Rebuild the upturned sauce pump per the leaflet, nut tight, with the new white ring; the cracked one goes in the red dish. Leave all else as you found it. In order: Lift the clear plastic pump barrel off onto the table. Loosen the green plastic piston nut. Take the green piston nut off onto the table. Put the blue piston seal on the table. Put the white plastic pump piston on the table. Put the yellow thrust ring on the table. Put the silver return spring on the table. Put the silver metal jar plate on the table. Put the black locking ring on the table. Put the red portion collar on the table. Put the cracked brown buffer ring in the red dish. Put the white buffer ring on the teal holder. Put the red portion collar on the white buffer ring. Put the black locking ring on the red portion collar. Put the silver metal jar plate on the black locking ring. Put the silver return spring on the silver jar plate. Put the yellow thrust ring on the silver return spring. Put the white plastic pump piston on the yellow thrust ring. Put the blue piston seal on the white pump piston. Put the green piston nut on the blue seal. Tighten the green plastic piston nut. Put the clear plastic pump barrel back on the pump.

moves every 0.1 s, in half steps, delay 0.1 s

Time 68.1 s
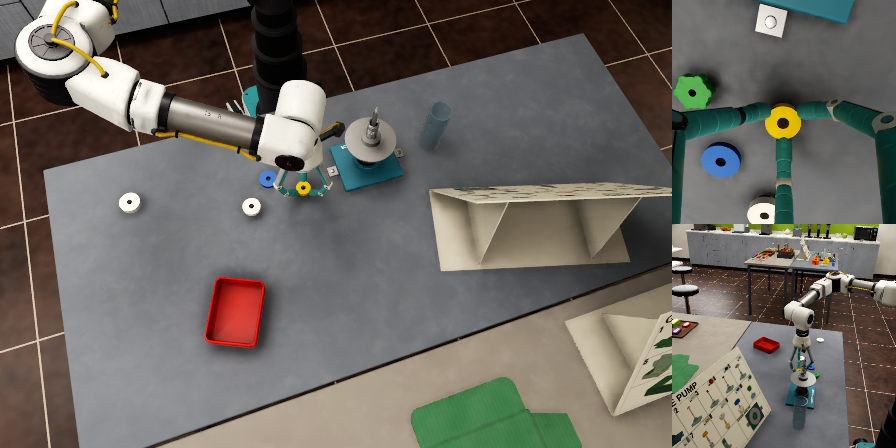C568 R490738366500600501505501400026t500481699i517510699m483510699e404645369

R501504504t500499500i501501500m499501500
Rt500498500i501501500m499501500
Rt500498500i502501500m498501500
Rt500496500i505503500m496502500
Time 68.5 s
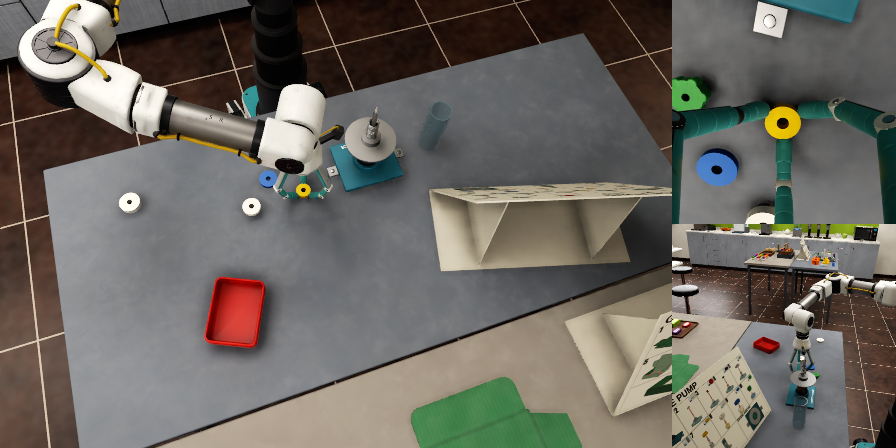C568 R490740366500600500505500400029t500478699i518511699m481511699e404646369

Rt500492500i511506500m492504500
Rt500493500i512506500m493504500
Rt500495500i510505500
R500496502
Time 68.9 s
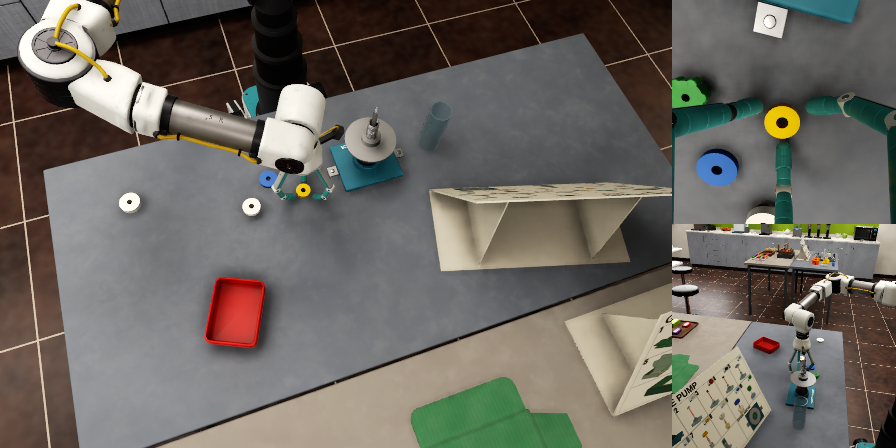C568 R490740366500600500505500400047t500471699i527516699m475514699e404646369

R500474502
R500446502i498499501
R502408502i496498501
R503380504t500501500i499500500m501500500e484444503
